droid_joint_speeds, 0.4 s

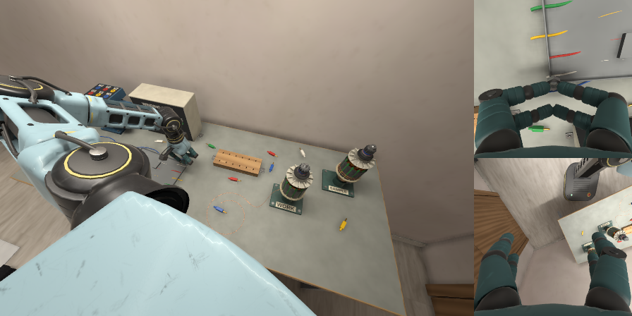R joints 24 144 4 91 -34 115 95, 272 -387 590, 0 0 -100, 0 100 0, 112, tips 19 -66 131, 19 66 131, -19 66 131, -19 -66 131. L joints 70 103 -108 110 -100 53 113, 274 501 41, 0 0 -100, -25 97 0, 7, tips 19 12 108, 19 -11 108, -19 -7 108, -19 7 108. Torso joints 775. Base. Head 42 54. Camera 105 50 645, 44 39 -81, 67 -74 0

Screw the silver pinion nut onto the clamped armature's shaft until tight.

[-0.01, 0.00, 0.01, -0.01, 0.00, 0.01, 0.00, 0.00, 0.000, 0.000, 0.000, 0.000, 0.000, 0.000, 0.000, 0.000, 0.000, 0.000, 0.000, 0.000, 0.22, -0.19, 0.29, 0.55, -0.11, 0.58, 0.61, 0.96, 0.000, 0.000, 0.000, 0.000, 0.000, 0.000, 0.000, 0.000, 0.000, 0.000, 0.000, 0.000, -0.003, 0.000, 0.000, 0.000, 0.00, 0.00]
